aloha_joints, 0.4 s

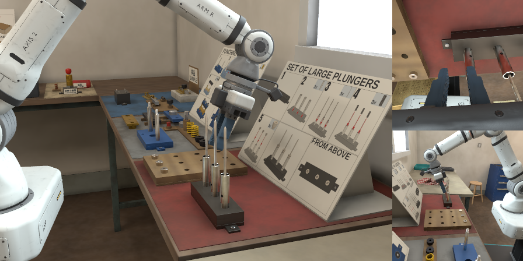R joints -3 31 93 -3 78 -6, 544 19 114, -37 -7 -92, 19 -98 0, 24. Torso joints 363. Camera 403 -899 392, 10 96 -26, 99 -11 -2
[-0.061, 0.546, 1.620, -0.048, 1.364, -0.109, 0.22, 0.363]

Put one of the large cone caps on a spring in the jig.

[-0.182, 0.475, 1.825, -0.002, 1.226, -0.007, 0.29, 0.363]
